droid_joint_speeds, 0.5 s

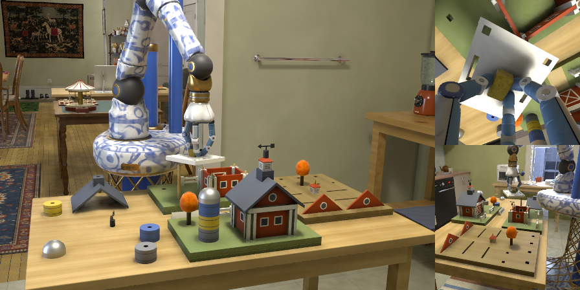R joints -47 17 -1 121 0 43 -3, 324 267 168, 0 -1 -100, 66 75 0, 20, tips 0 -30 148, 12 6 148, -9 7 146. Torso joints 581. Base. Camera 1735 367 488, -98 -3 -21, -4 100 2

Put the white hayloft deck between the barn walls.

[-0.53, 0.10, 0.02, 0.00, -0.01, -0.10, 1.22, 0.96, 0.000, -0.015, 0.005, -0.005, 0.011, 0.001, -0.008, 0.008, 0.007, 0.000, 0.000, 0.000, 0.000]
